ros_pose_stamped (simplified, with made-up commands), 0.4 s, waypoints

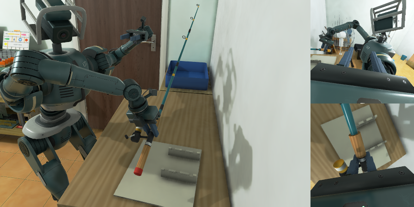R 534 -19 196, 23 33 -91, 97 4 26, 21. L 165 324 454, 7 -100 0, -100 -7 1, 50. Base. Camera 932 -688 699, -45 78 -44, 86 51 3
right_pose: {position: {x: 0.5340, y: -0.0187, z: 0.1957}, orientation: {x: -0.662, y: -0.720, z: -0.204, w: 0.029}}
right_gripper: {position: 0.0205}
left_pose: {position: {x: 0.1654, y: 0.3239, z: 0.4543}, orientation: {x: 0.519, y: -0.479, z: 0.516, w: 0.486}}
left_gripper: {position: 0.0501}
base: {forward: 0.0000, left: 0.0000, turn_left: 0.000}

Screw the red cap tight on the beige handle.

right_pose: {position: {x: 0.5373, y: -0.0206, z: 0.0970}, orientation: {x: -0.606, y: -0.790, z: -0.034, w: -0.093}}
right_gripper: {position: 0.0000}
left_pose: {position: {x: 0.1656, y: 0.3234, z: 0.4541}, orientation: {x: 0.517, y: -0.479, z: 0.516, w: 0.488}}
base: {forward: -0.0002, left: -0.0001, turn_left: 0.000}
